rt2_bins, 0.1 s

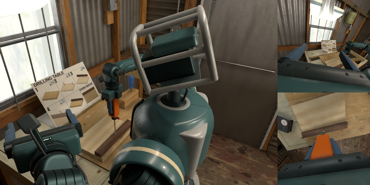R 338 -234 1115, -2 0 -100, -21 -98 1, 42. L 291 251 1404, 73 -68 -7, -68 -73 -1, 110. Base. Camera -23 541 1702, 25 -83 -50, -95 -30 3

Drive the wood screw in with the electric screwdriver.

0 128 128 133 128 128 128 181 128 128 128 128 128 128 0 128 128 128
